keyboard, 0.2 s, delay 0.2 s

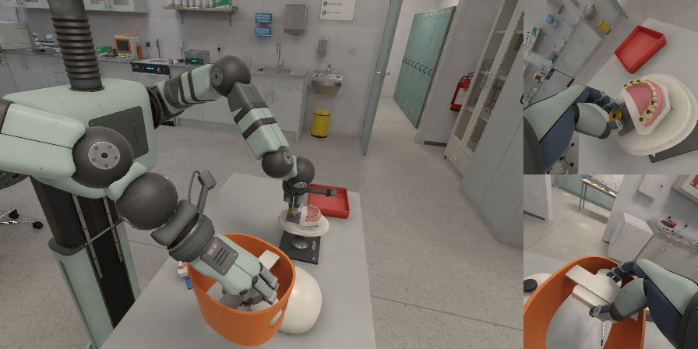R -2 348 299, 24 90 35, 82 0 -57, 54, tips 12 6 105, 20 74 105, 5 72 105, -8 37 47. L 113 471 663, -1 100 0, -1 0 -100, 18, tips 13 -27 104, 20 -57 105, 5 -59 105, -8 -36 47. Base. Camera 1448, 2 47 88, 100 -4 0

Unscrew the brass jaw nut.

R> x15 L> w1 q24 x15
